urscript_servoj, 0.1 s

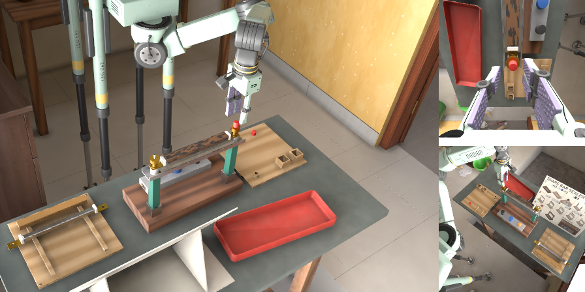R joints -58 116 70 95 61 106 43, 686 30 304, 0 0 -100, -100 -2 0, 36. Torso joints 618. Base. Camera 1525 -690 1166, -58 46 -67, 55 83 10
servoj([-1.0101, 2.0296, 1.2284, 1.6512, 1.0679, 1.8417, 0.7587])
rq_move(179)
set_torso([0.618])
set_base([0.000, 0.000, 0.0000])

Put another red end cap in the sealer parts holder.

servoj([-1.0273, 2.0064, 1.2423, 1.6970, 1.0836, 1.8137, 0.7381])
rq_move(192)
